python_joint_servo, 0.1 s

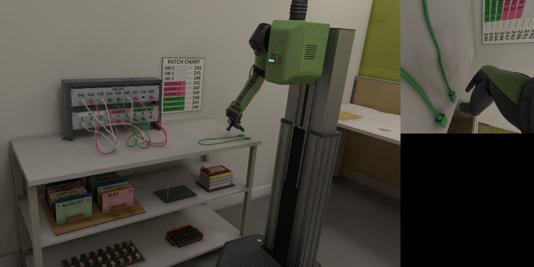R joints -58 42 101 -96 94, -94 -496 799, -77 -8 -63, 7 -100 4, 17, tips 15 24 124, 15 70 125, 6 43 74, -10 40 66. Torso joints 777. Base. Camera 1039 1069 1352, -46 -83 -30, -88 47 7
arm.servo_j([-1.004, 0.726, 1.767, -1.673, 1.637])
arm.gripper.move(0.017)
arm.move_thumb(0.015, 0.024, 0.124)
arm.move_index(0.015, 0.070, 0.125)
arm.move_middle(0.006, 0.043, 0.074)
arm.move_ring(-0.010, 0.040, 0.066)
torso.move(0.777)
base.move(0.000, 0.000, 0.000)

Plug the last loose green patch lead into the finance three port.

arm.servo_j([-0.983, 0.704, 1.717, -1.617, 1.636])
arm.gripper.move(0.012)
arm.move_thumb(0.015, 0.027, 0.123)
arm.move_index(0.015, 0.066, 0.125)
